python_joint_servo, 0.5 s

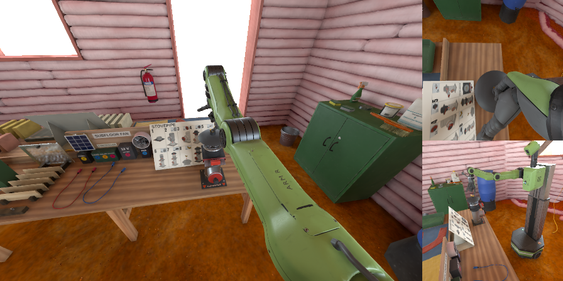R joints 88 4 29 -109 132, 738 -200 409, 53 41 -74, -49 -56 -66, 38, tips 15 -13 123, 20 42 63, 5 40 64, -13 102 122. Torso joints 721. Base. Head -18 36. Camera 134 -27 732, 77 -24 -59, -30 -95 0
arm.servo_j([1.533, 0.066, 0.502, -1.908, 2.307])
arm.gripper.move(0.038)
arm.move_thumb(0.015, -0.013, 0.123)
arm.move_index(0.020, 0.042, 0.063)
arm.move_middle(0.005, 0.040, 0.064)
arm.move_ring(-0.013, 0.102, 0.122)
torso.move(0.721)
base.move(0.000, 0.000, 0.000)
head.move(-0.306, 0.628)

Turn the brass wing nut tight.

arm.servo_j([1.527, 0.064, 0.512, -1.892, 2.824])
arm.move_thumb(0.015, -0.012, 0.123)
arm.move_index(0.020, 0.041, 0.064)
arm.move_ring(-0.012, 0.102, 0.122)
